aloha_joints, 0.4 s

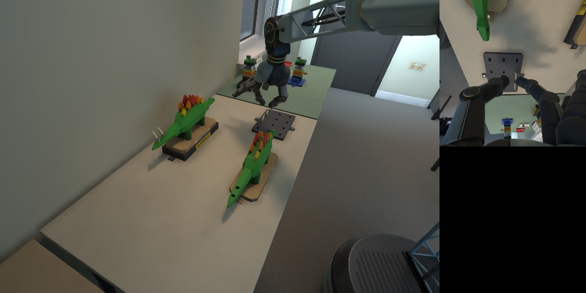R joints -21 61 -72 96 -126 -58 139, 712 -330 157, 0 -25 -97, 94 -34 9, 12, tips 0 -19 176, 30 124 157, 0 17 178, -30 122 159. Torso joints 481. Base. Camera 808 509 569, 8 -79 -61, -99 -12 2
[-0.374, 1.062, -1.253, 1.668, -2.203, -1.018, 2.426, 0.08, 0.000, -0.019, 0.176, 0.030, 0.124, 0.157, 0.000, 0.017, 0.178, -0.030, 0.122, 0.159, 0.481, 0.000, 0.000, 0.000]

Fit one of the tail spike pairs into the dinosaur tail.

[-0.220, 1.136, -1.200, 1.588, -2.154, -0.989, 2.346, 0.08, 0.000, -0.018, 0.176, 0.030, 0.124, 0.157, 0.000, 0.017, 0.178, -0.030, 0.125, 0.156, 0.481, 0.000, 0.000, 0.000]
